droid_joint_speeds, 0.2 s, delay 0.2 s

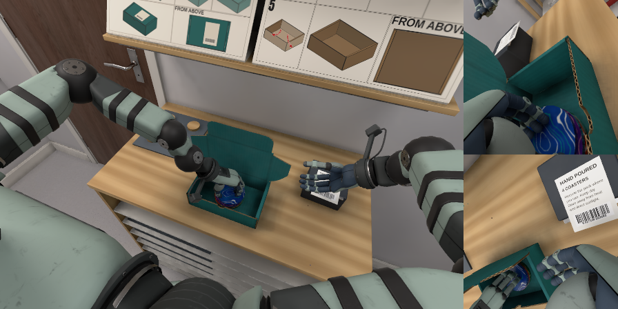R joints 124 65 43 83 51 -58 17, 470 -303 196, -12 98 -13, 23 -10 -97, 64, tips 12 1 104, 17 77 105, 3 77 105, -10 78 102. L joints 96 5 65 101 34 21 -58, 425 -115 43, 1 0 -100, -54 84 0, 37, tips 12 -14 104, 18 -64 105, 3 -64 105, -11 -65 102. Torso joints 784. Base. Camera 80 -249 645, 62 23 -75, 37 -93 2

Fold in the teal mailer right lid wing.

[-0.09, -0.14, 0.06, -0.17, 0.20, -0.22, 0.51, 0.20, 0.000, 0.000, 0.000, 0.000, 0.000, 0.000, 0.000, 0.000, 0.000, 0.000, 0.000, 0.000, 0.00, 0.00, 0.00, 0.00, 0.00, 0.00, 0.00, 0.57, 0.000, 0.000, 0.000, 0.000, 0.000, 0.000, 0.000, 0.000, 0.000, 0.000, 0.000, 0.000, 0.000, 0.000, 0.000, 0.00]
